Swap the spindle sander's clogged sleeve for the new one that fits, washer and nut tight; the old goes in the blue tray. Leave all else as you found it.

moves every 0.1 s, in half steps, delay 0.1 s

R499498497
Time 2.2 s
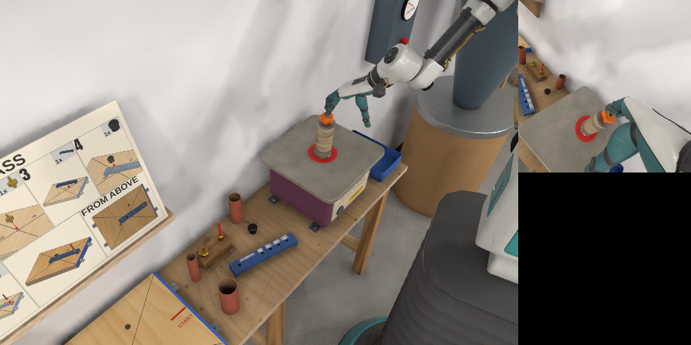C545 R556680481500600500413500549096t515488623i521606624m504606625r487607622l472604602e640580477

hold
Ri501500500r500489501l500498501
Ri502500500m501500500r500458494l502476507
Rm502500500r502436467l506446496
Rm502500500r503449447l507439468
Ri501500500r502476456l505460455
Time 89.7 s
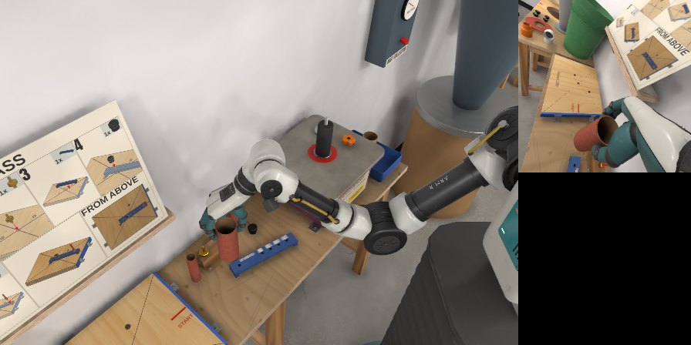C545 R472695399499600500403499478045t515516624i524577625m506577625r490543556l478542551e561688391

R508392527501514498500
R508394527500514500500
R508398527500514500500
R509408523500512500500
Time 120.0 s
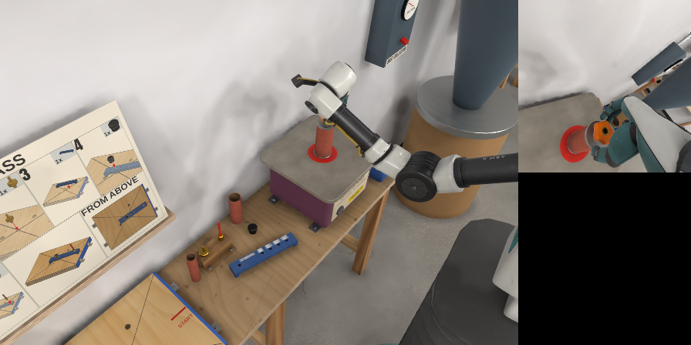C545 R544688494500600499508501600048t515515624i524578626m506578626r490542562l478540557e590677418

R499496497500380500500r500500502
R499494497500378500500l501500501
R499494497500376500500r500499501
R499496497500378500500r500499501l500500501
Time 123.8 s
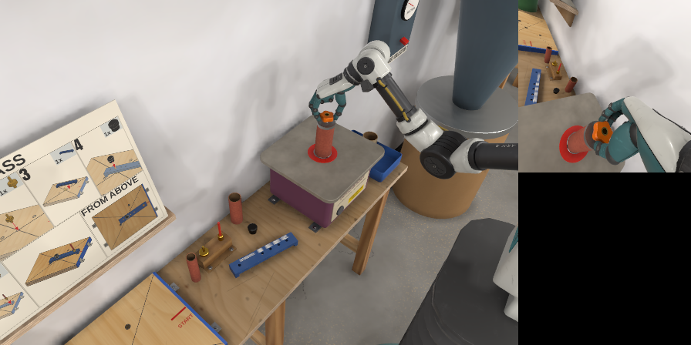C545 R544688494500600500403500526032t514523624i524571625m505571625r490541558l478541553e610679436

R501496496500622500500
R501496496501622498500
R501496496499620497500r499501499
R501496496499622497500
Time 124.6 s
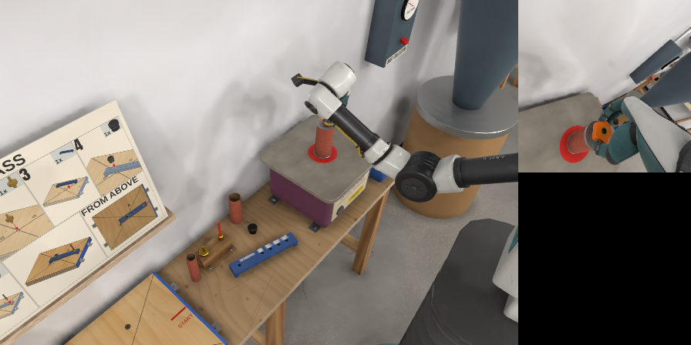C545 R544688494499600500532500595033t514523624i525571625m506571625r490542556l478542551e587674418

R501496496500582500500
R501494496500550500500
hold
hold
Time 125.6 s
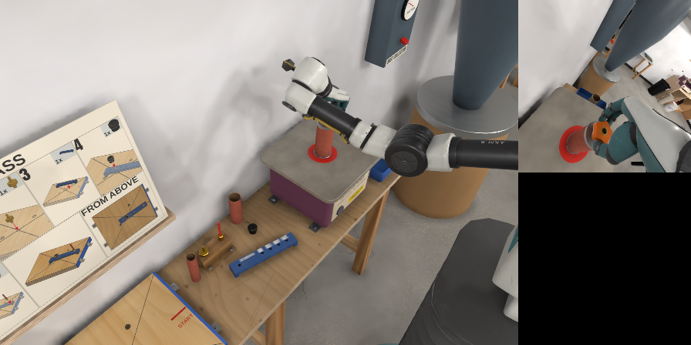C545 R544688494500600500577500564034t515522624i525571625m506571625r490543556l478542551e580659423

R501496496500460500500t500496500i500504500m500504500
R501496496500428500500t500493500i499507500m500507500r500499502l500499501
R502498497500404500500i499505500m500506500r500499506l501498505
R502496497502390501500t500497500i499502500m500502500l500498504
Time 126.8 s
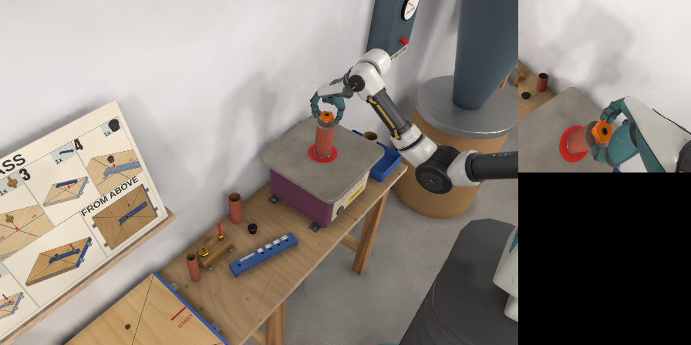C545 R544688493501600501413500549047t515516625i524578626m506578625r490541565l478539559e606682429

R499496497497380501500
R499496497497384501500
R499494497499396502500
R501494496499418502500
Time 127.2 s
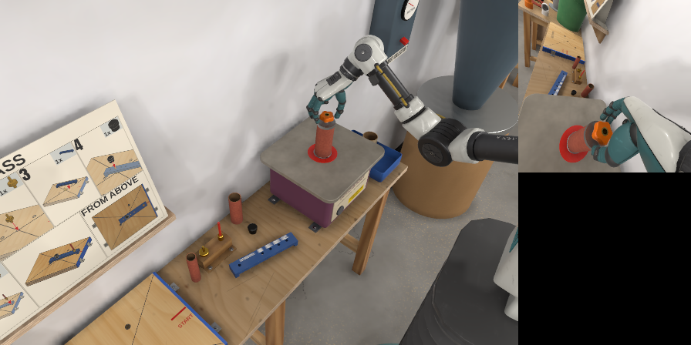C545 R544688493501600500404501472047t515516625i524578626m506578625r490541566l479539559e609671442

R502494497500438500500
R502496497500446500500
R502496497500448500500
R502494494500462500500
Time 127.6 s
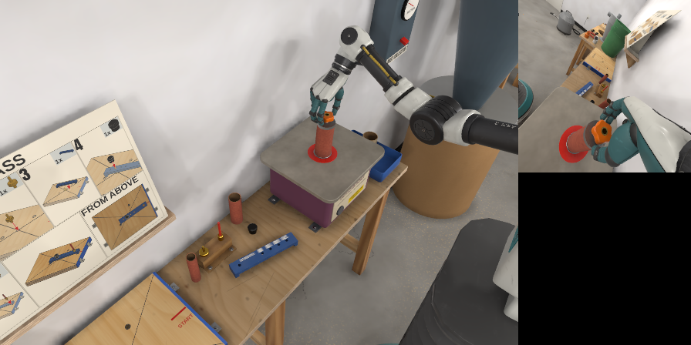C545 R544688494500600500425500434047t515516625i524578626m506578625r490541566l479539559e601656446

R502494494501480498500
hold
hold
hold
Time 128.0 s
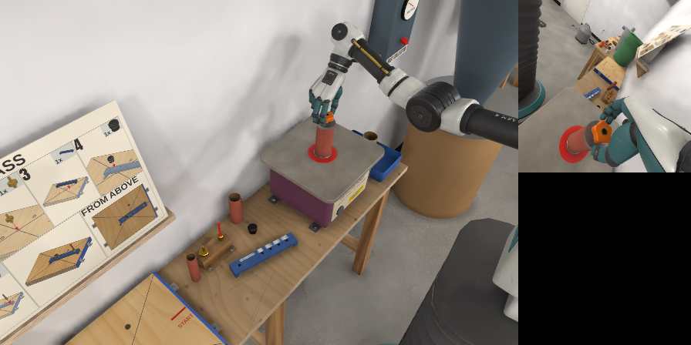C545 R544688494500600500435500424047t515516625i524578626m506578625r490541566l479539559e597647447

R501496496500502500500t500509500i500491500m500492500
Rt500512500i500488500m500488500
R501496496500504500500t500512500i500487500m500488500
Rt500505499i500497499m500499499
R503496495502504501500t501518495i499493497m500494496r500500498l500500498
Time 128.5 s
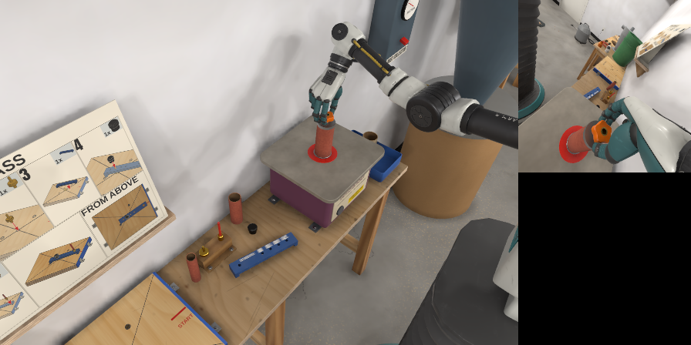C545 R544688494500600500434500425035t515520625i524570626m506570626r490541566l479539559e597647447

R502498497502508501500t503530490i498488496m500489495r500500497
R502496497500526500500t503533489i498485496m499486495l501500497
R501496496500544500500t504533488i497483495m499484494r500500497
R501496496500556500500t504532489i497482495r500500497l501501497
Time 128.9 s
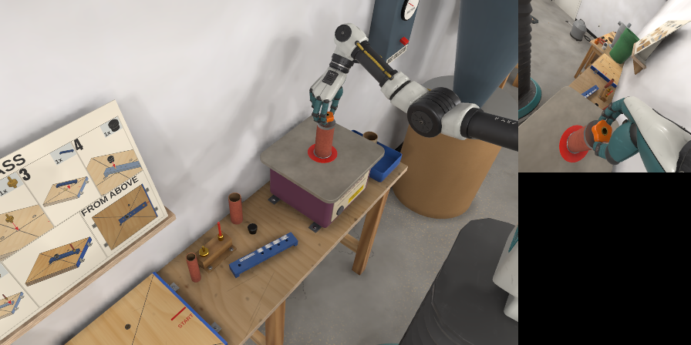C545 R544688494500600500428500430033t515523624i524570625m506571625r490540563l479539557e599652447

R501496496499562502500
R501496496499578502500r500500497l500500498
R501496496500598500500l500500498
R501496496500612500500
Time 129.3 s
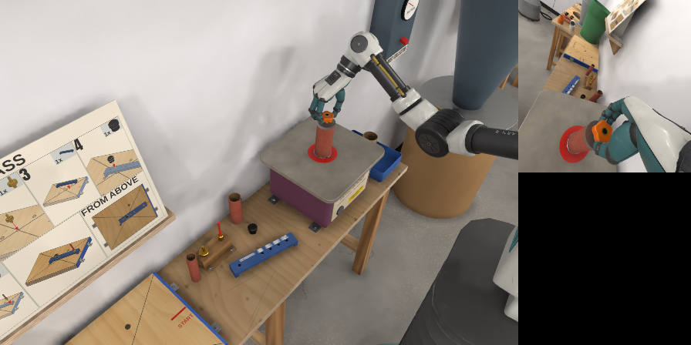C545 R544688494500600500406500467033t515523624i524570625m506571625r490540560l479540554e608667444

R501496496500618500500r500501498l500501498
R501496496500620500500
R501496496500622500500
R501496496500622500500r500501499l500501499
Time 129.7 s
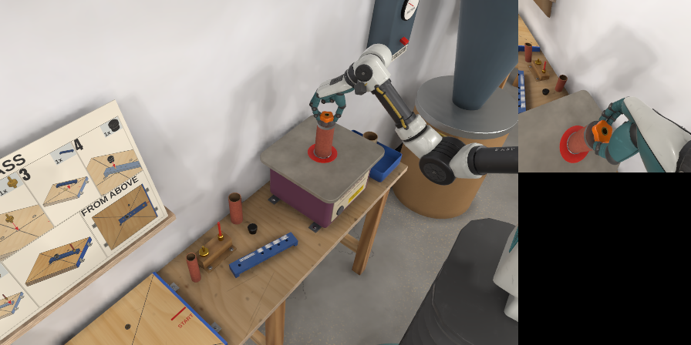C545 R544688494500600499409500542033t515523624i524570625m506571625r490541558l479540552e609681433

R501496496501622498500
R501496496501622498500
R501496496499622497500t503532489r499501499
R501496496499622497500
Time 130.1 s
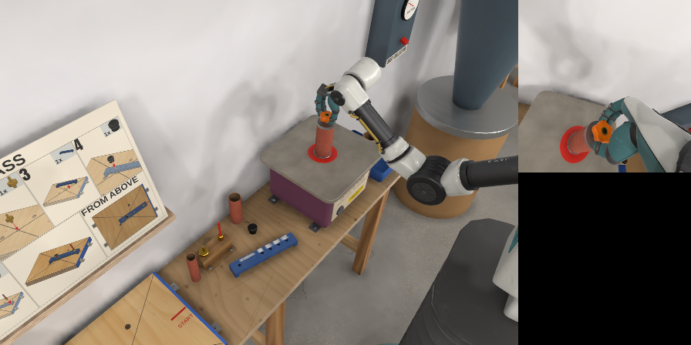C545 R544688493499600500470500595033t515523624i524570625m506571625r490542557l478541551e596682420

R501496496499620497500
R501496496499612497500
R501496496501600498500
R501494496500586500500
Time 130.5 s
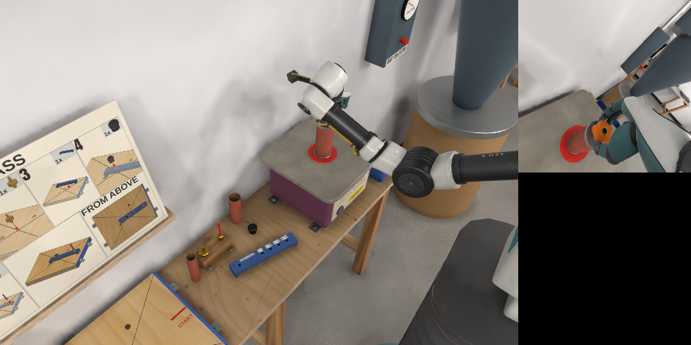C545 R544688494499600500547501588033t515523624i524570625m506571625r490543556l478541551e585670419

R502494497500554500500
R502494497500522500500
hold
hold
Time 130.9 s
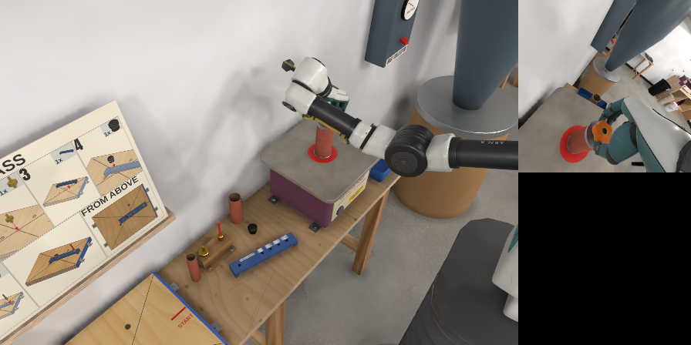C545 R544688494500600500578500563033t515523624i524570625m506571625r490543556l478541551e580659423

Rt502523494i498487497m500489497
R501494496500498500500t500507499i500496499m500497499
R501494496500496500500t500499500i500501500m500501500
R501496496500488500500t500497500i500503500m500503500
R501496496500460500500t500494500i500505500m500505500r500500501
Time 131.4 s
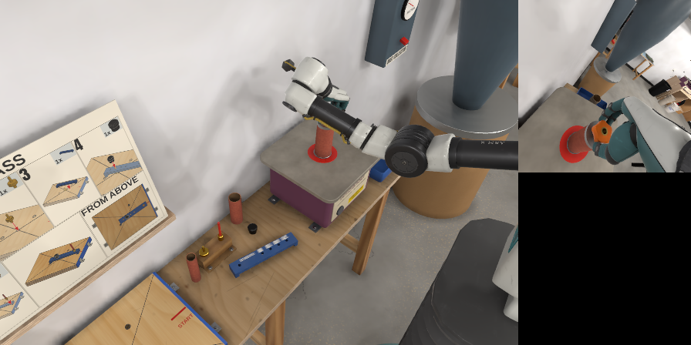C545 R544688494500600500576500564036t515521625i524572626m506572625r490543556l478541551e580659423

R501496496500430500500t500493500i500507500m500508500r500498503l500499504
R502498497500408500500t500495500i500505500m500504500r500498506l500499503
R502498497500392500500t500499500i500502500r500499504l501498506
R502498497502384501500l501499504
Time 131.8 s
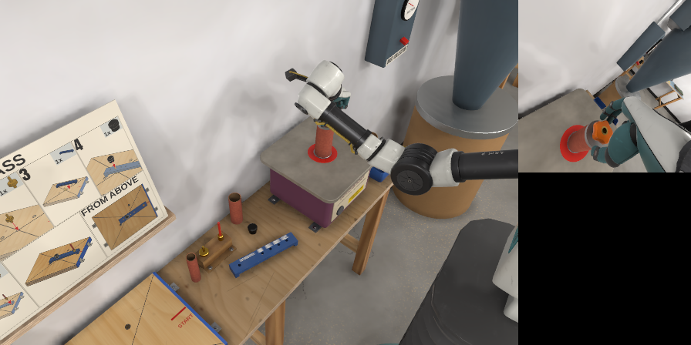C545 R544688493500600499537501593049t515514625i524578626m506579625r490541560l478540554e585670419

R501496498503380499500r500500502l500500503
R501496498503380499500l500500502
R499496497500378500500r500500502
R501496496500378500500r500500502
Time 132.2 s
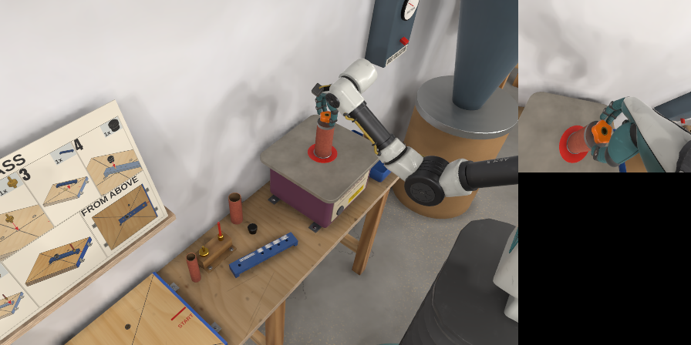C545 R544688494500600500459500591048t515515625i524578626m506578625r490541563l478539558e596682420

R499496497500378500500r500500502l501500501
R499496497500378500500r500500502
R499496497499378502500
R501496496497380501500
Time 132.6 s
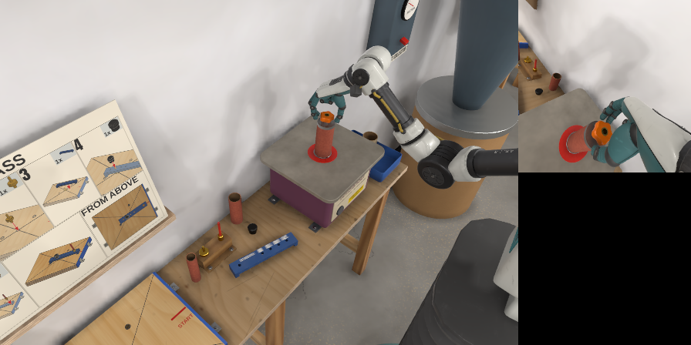C545 R544688494501600501405501532048t515515625i524578626m506578625r490541565l479539559e608681433

R502496497497384501500
R499494497497394501500
R499494497497416501500
R501494496500436500500
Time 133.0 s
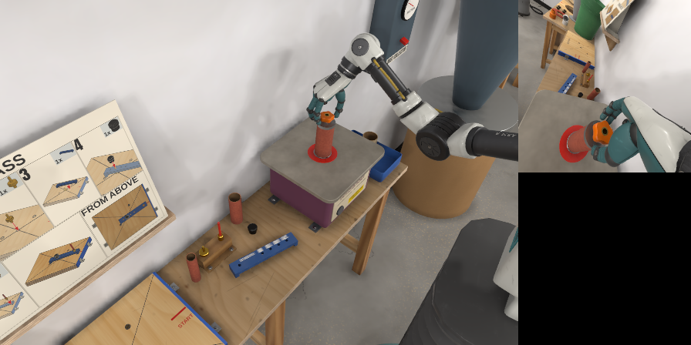C545 R544688494500600500409500459048t515515625i524578626m506578625r490541566l479539559e607667444

R503496495500446500500
R502494497500448500500
R501494496500460500500
R501494496500478500500
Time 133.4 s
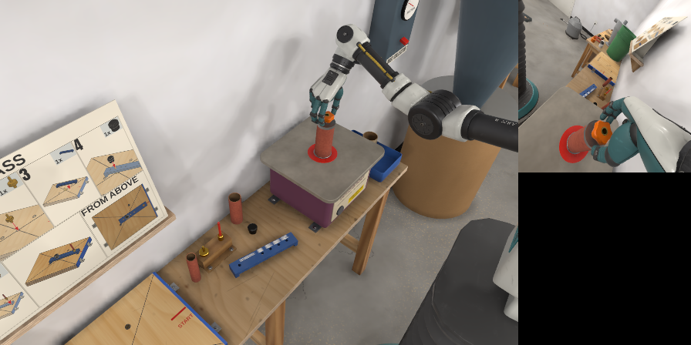C545 R544688494500600500430500428048t515515625i524578626m506578625r490541566l479539559e599652447

hold
hold
hold
Rt500506500i500494500m501494500
R502496494502502501500t500512500i500487500m501488500
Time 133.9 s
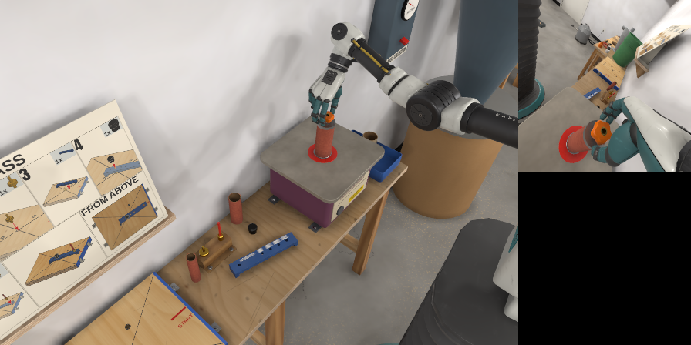C545 R544688494500600500435500424048t515515625i524578626m506578625r490541566l479539559e597646447

Rt500512500i500487500m500488500
R502496494500504500500t500502500i499495500m500495500
Rt501513497i498496498m499497498r500500499l500500499
R502498497500508500500t503526492i498490496m499492495r500500497l500500497
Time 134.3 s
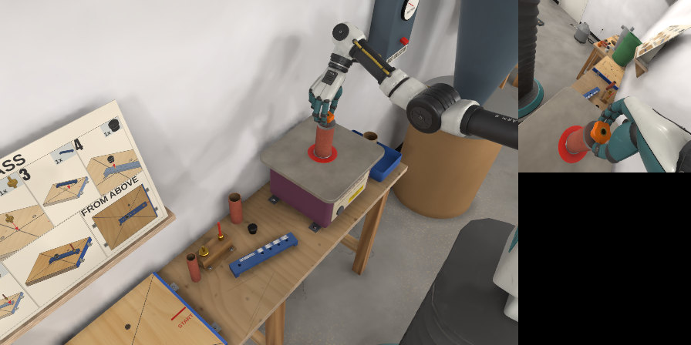C545 R543688494500600500434500425035t515520625i525570626m506570626r490541566l479539559e598648447

R502498497500526500500t504535488i498486495m499488494
R501496496500546500500t504532489i498485496m500487495r500500497
R502496494500556500500t504533489i498482495m500485495r500500497l501501498
R500496493500560500500i498481495l501501498
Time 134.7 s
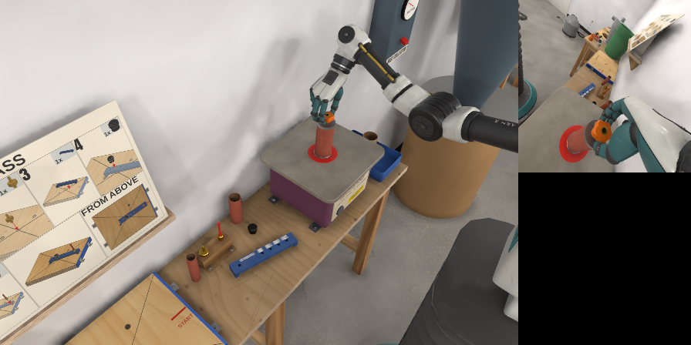C545 R544688494500600500422500437033t515523624i524571625m506570625r490540562l478539557e601656446

R500496493500578500500r500500497l501501498
R500496493500598500500i498482495l500500498
R502496494502614501500t505533488r500501497l500500498
R499496494502620501500
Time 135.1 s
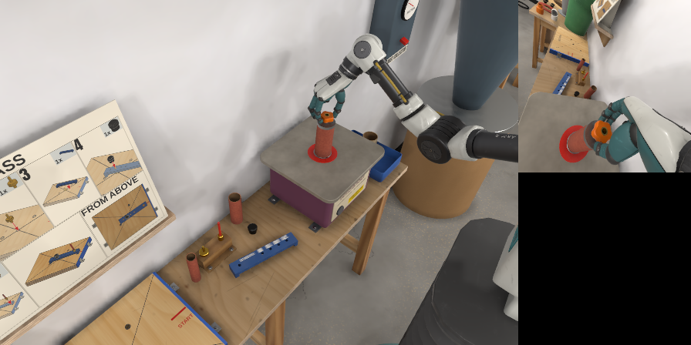C545 R544688494501600500401501483032t513523624i524570625m506570625r490541559l479540554e609671442

R499496494500622500500t506533488r500501498l500501498
R499496494500622500500
R499496494500622500500
R499496494500622500500t507533489i497482495m499484494r500501499l500501499
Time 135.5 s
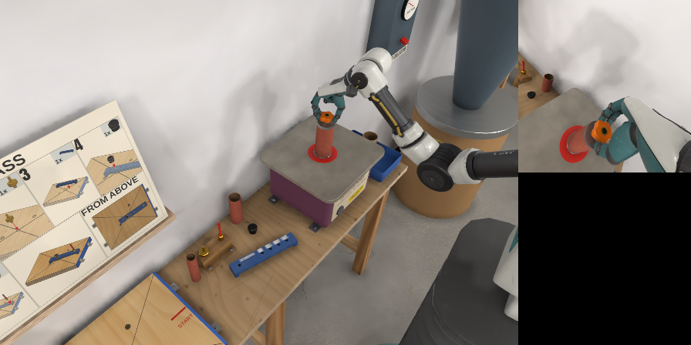C545 R544688494500600499420500560032t513523624i525570625m506570625r490541557l478541552e606683429

R498496496501622498500
R498496496499620497500
R498496496499620497500
R498496496499620497500
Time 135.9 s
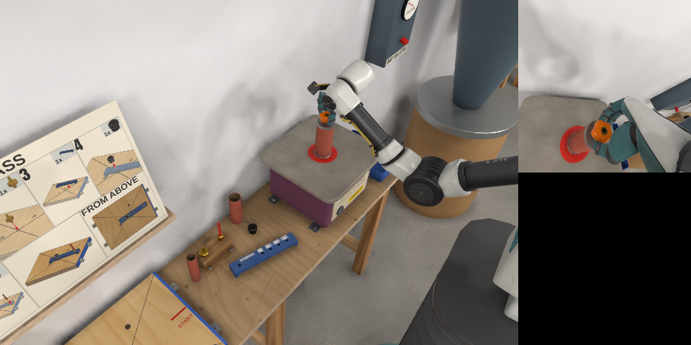C545 R544688494499600499490501599032t514523624i524570625m505570625r490542556l478542551e593680418

R498496496501614498500
R498496496501602498500
R499496497499586497500
R499496497499552497500
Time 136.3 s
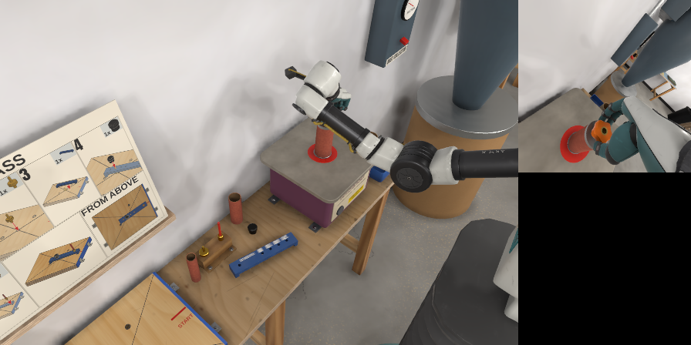C545 R544688493499600500561500579032t514523624i524570625m505570625r490542556l478542551e583667420

R499496497498522499500
hold
hold
Rt506531490i497482495m500486495r499501500
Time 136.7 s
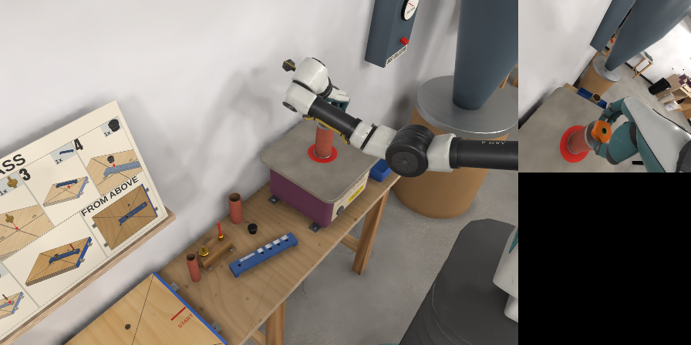C545 R544688493499600500578500563032t514523624i524570625m505570625r490542556l478542551e580659423

Rt503516496i499491498m500493498r500501500
R499496497499496497500t500499500i501500500m500500501r500499500
R499496497499494497500t500498500i501502500m500502500r500499500
R499496497500488500500t500496500i500504500m500504500
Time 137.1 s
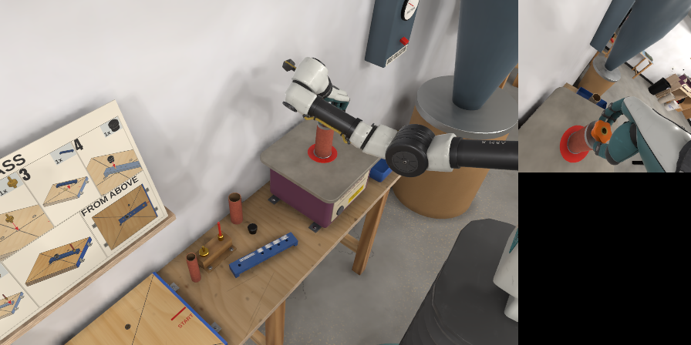C545 R544688493500600500578500563034t515522624i524571626m505570625r490543556l478542551e580659423

R501496496500460500500t500492500i499508500m500508500r500499502l500499502
R501496496500430500500t500494500m501509500r500499503l500499503
R503496495500406500500t501497500i500503500m501504500r500499507l501498505
R502496497500394500500t501501500m501500500r500499506l501499503
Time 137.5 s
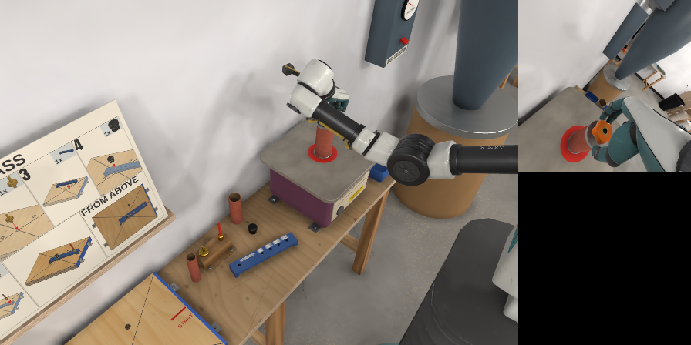C545 R543688494500600500559500580049t514515625i524578626m505578625r490541558l478541553e583667420

R502496497501384498500l501498504
R501496498503380499500r500500502
R501496498502378501500r500500502l501499503
R501496498502380501500r500500502l500500502
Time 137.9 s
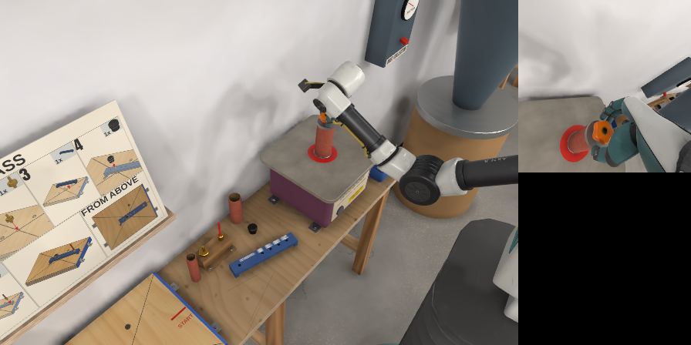C545 R544688493500600500488500599048t515515625i524578626m506578625r490540564l479539557e593680418

R501496496500378500500i499499500
R501496496500378500500
R501494496500378500500
R499494497499378502500
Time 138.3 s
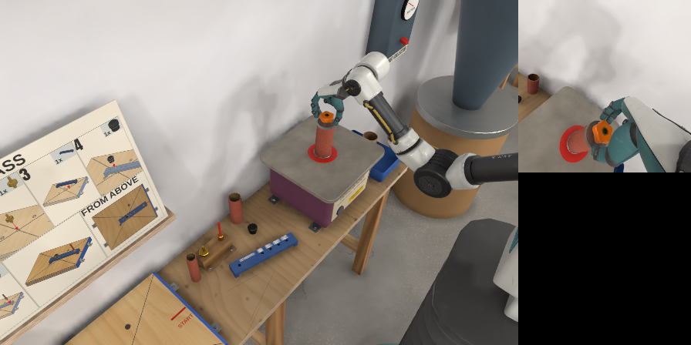C545 R544688493501600500419500559047t515516625i524578626m506578625r490540566l478539559e606683429

R499496497497380501500
R499496497497384501500
R501494496497394501500
R501494496499416502500
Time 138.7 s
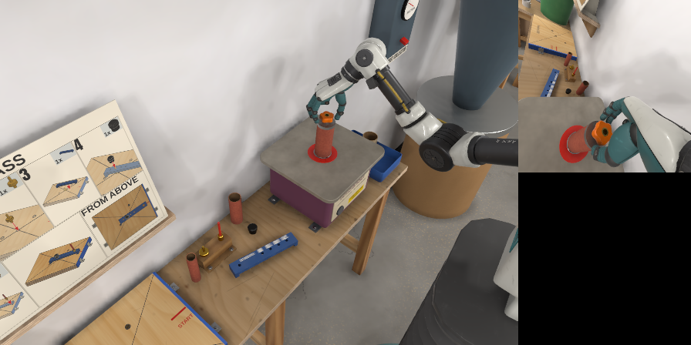C545 R544689494501600501401501483047t515516625i523578626m506578625r490540566l478539559e609672442

R502494497500436500500
R502496497500446500500
R501494498500448500500
R501494496500460500500
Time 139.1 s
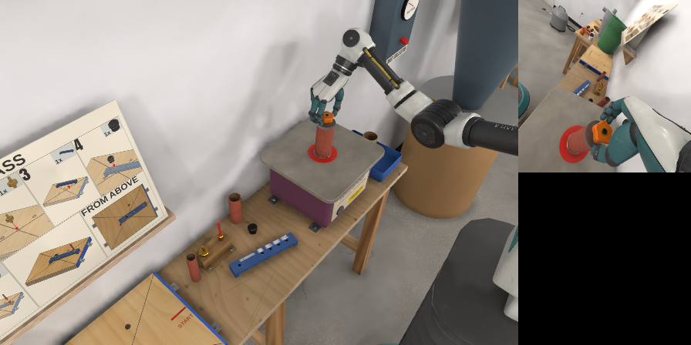C545 R544688494500600500422500438047t515516625i523578626m506578625r490540566l478539559e602657446

R502494494500478500500
hold
hold
hold
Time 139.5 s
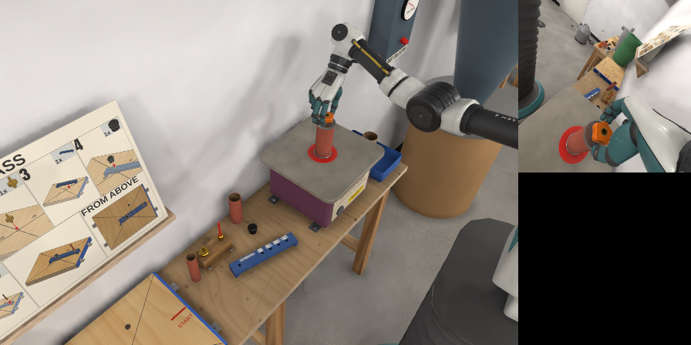C545 R544688493500600499435499424047t515516625i523578626m506578625r490540566l478539559e597647447

Rt500512500i500488500m500488500
R501496496503502499500
Rt500512500i500487500m500487500
R501496496500504500500t500506498i500496498m500499498
Rt501520495i499491497m500494497r500501498l501501498
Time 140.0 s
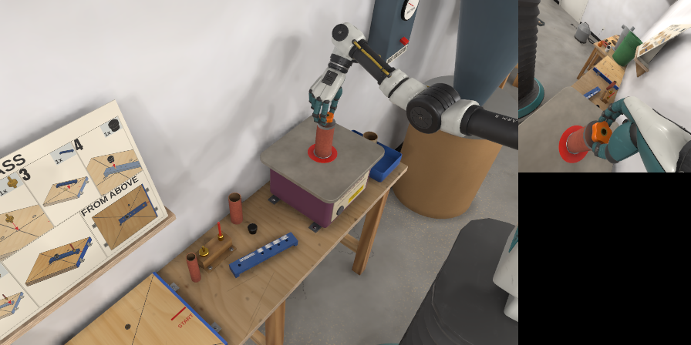C545 R543688493500600501434500425035t515520625i524570627m506570626r490540566l478539559e597648447

R502498497500508500500t503532489i498486495m499489494r500500497
R502496497500526500500t503533488i498484495m499487494l501500497
R501496496500546500500t504534488i497481494m499485494r500500497l500500498
R502496494500556500500m500485495r500500497l500500498
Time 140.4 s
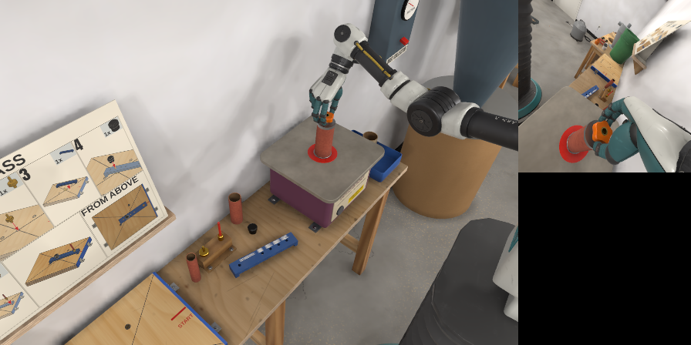C545 R544688494500600500428500430032t515523624i524571626m506570625r490540563l479540557e599652447

R502494494502560501500i497481495r500500497l500500498
R501496496500578500500r500500497l501501498
R501496496500598500500
R501496496500612500500r500501497l500501498
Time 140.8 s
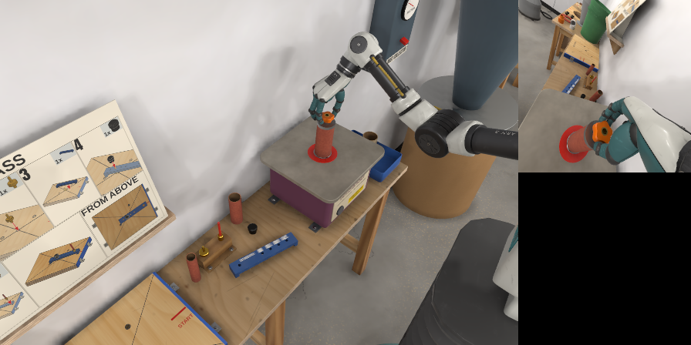C545 R544688494500600500406500467032t514523624i524570626m506570625r490540560l479540554e607668444

R499496494500618500500
R499496494500622500500
R499496494500622500500t506533488r499501499l500501498
R501496496500620500500
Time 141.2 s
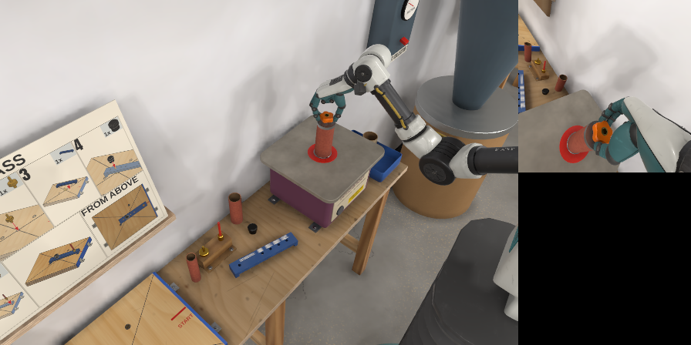C545 R544688494500600500410500543032t513523624i524570626m506570625r490541557l479541552e609681433

R499496494501622498500
R499496494501622498500r500501499
R499496494499622497500
R499496494499622497500
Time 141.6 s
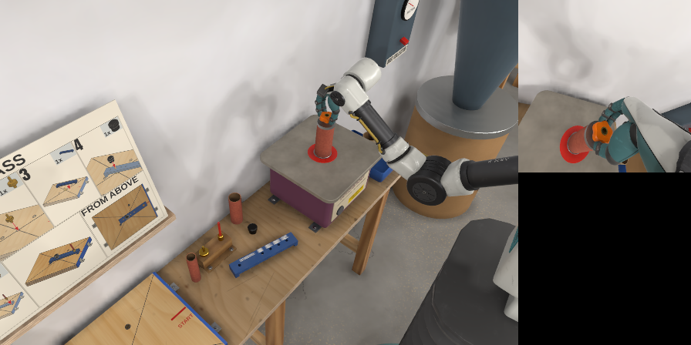C545 R544688494499600500469500595032t514523624i524571626m506570625r490542557l478542551e597682420

R498496496499622497500
R498496496499612497500
R498496496499602497500
R498496496498584499500
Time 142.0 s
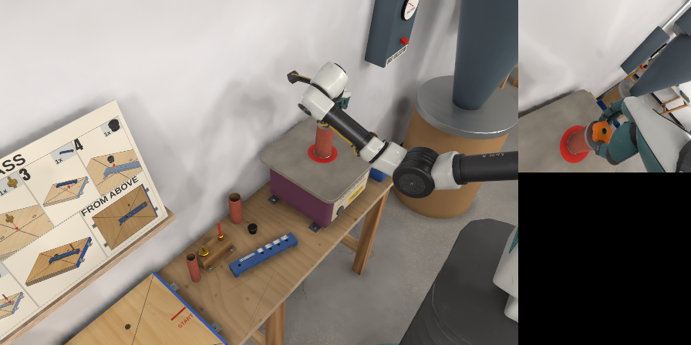C545 R544688494499600500547500588032t514523624i524571626m506570625r490542556l478542551e585671419

R501494496498552499500t507533488i497480494r500501500
R501494496498522499500
hold
hold
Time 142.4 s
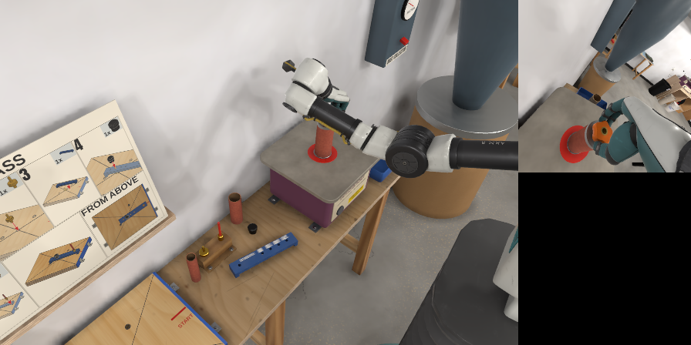C545 R544688493500600500578500563032t515523624i524571626m506570625r490543556l478542551e580659423

Rt504524493i498486496m500489496
R499496497500498500500t501507499i500496499m500497499
R499496497500494500500t500499500i500501500m500501500
R501496496498486499500t500497500i500503500m500503500
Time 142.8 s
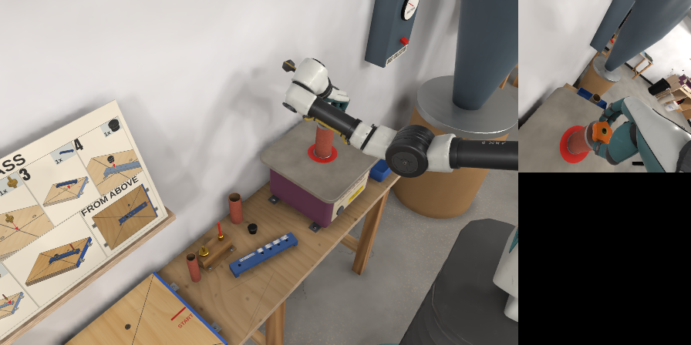C545 R544688494500600501578500563034t515522624i524571626m506570625r490543556l478542551e580659423

R499496497498460499500t500495500i500505500m500505500
R499496497498430499500t500493500i500507500m500508500r500500503l500499501
R501496496500406500500t500495500i500505500m501508500r500498506l501498505
R503496495500392500500t500498500i500502500m500503500r500499504l500498504
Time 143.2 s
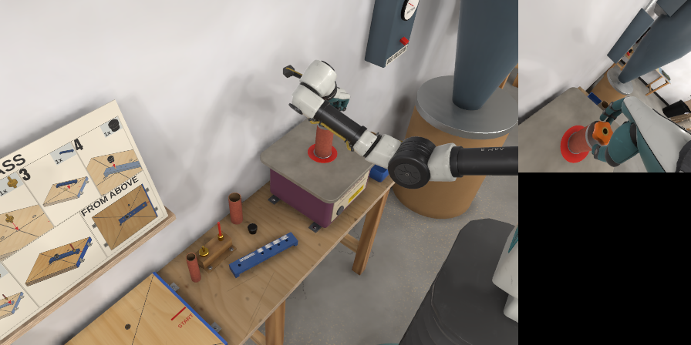C545 R543688494500600500553500585047t515516625i524578626m506577625r490543558l478541551e583666420

R503496495503382499500i500499500m500499500r500498506l501498504
R502496497503378499500t500501500l500499505
R499496497501378498500r500498503
R499496497500380500500r500500502
